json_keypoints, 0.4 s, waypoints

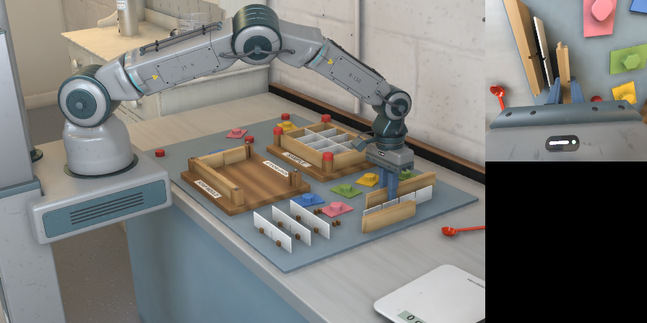R 637 -307 47, 0 0 -100, -1 100 0, 15. Base. Camera -344 -1343 742, 46 80 -39, 85 -52 -5
{"arm": {"points": [636.8, -307.0, 166.6, 637.3, -324.5, 46.6, 637.1, -289.5, 46.6]}, "base": [0.0, 0.0, 0.000]}

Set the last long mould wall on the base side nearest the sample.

{"arm": {"points": [619.1, -268.8, 220.3, 622.8, -283.1, 100.3, 616.4, -254.6, 100.3]}}
